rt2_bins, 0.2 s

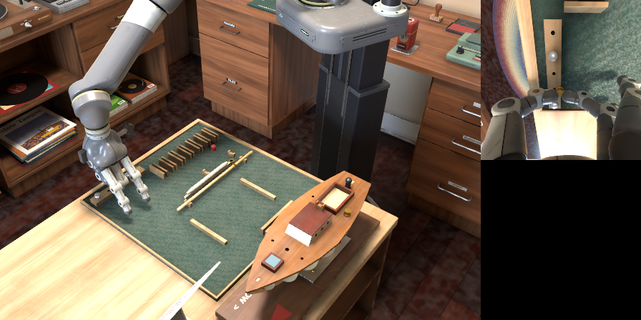R 748 80 864, 0 0 -100, -35 94 0, 5, tips 0 -17 158, 30 108 170, 0 12 160, -30 108 169. Base. Camera 888 1158 1806, -34 -69 -64, -89 46 -2

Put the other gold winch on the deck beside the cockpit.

0 102 154 139 129 129 92 255 128 128 128 128 127 129 128 128 128 128 128 128 128 128 128
